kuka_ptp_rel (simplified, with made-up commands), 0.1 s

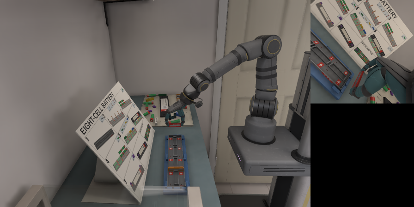R joints 113 8 128 123 -31 29 36, 461 74 939, 0 -1 -100, 100 0 0, 33, tips 13 7 104, 13 69 105, 5 37 53. Torso joints 461. Base. Camera 461 853 1389, 9 -91 -41, -100 -8 -6

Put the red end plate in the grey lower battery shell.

PTP_REL {A1 -1.34, A2 -1.02, A3 -1.53, A4 0.45, A5 0.42, A6 -1.25, A7 0.14}
GRIP(18.4)
